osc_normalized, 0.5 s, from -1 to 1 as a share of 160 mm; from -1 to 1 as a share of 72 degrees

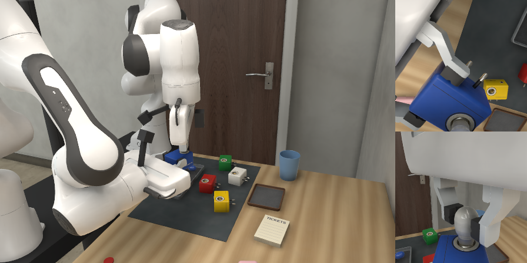R 509 -169 227, 26 96 8, 97 -26 0, 45. L 523 -134 262, 0 -1 -100, -41 91 -1, 29. Camera 895 -735 577, -45 81 -38, 88 47 -3

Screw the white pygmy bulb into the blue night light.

[0.000, 0.000, 0.000, 0.000, 0.000, 0.000, 0.13, -0.001, 0.000, 0.001, -0.003, 0.005, 0.786, 0.28]
